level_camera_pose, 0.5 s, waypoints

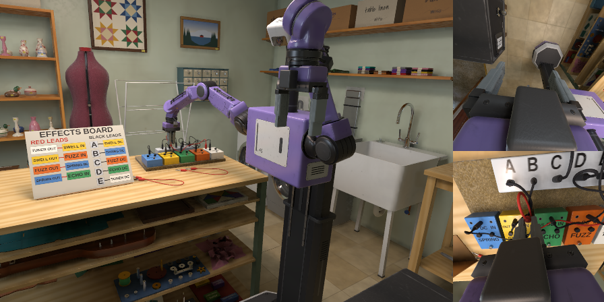R -321 431 1762, -4 100 6, 81 0 59, 13. L 155 110 635, 0 100 0, -50 0 86, 94. Base. Camera 1413, 1 26 97, 100 -3 0
R420608690496600506581500559013 L539527409500600500450500586094 B500500500

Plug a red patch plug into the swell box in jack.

R417610690501600498581501559001
